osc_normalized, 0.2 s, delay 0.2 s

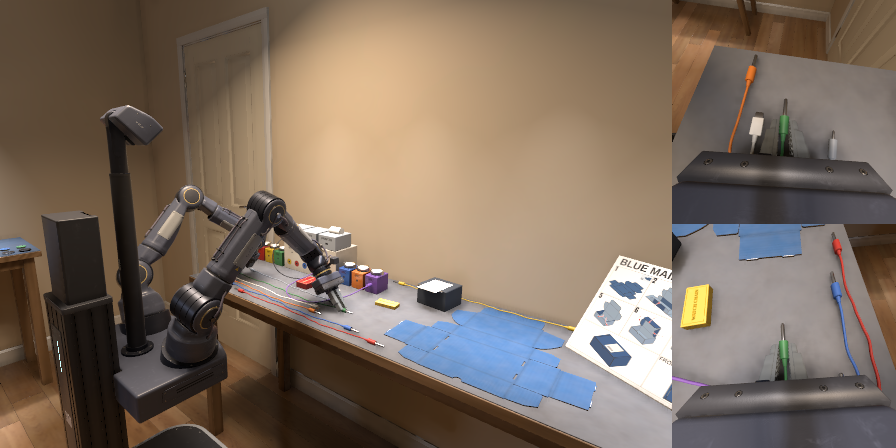R 510 -361 17, 1 -64 -77, -100 -1 0, 12. L 513 241 18, -3 64 -77, 100 5 0, 13. Base. Camera -456 -1138 560, 75 63 -20, 64 -77 1

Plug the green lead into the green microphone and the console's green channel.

[-0.002, 0.028, 0.098, -0.001, 0.003, 0.043, 0.99, -0.001, -0.029, 0.096, 0.001, 0.005, -0.041, 0.99, 0.000, 0.000, 0.000]
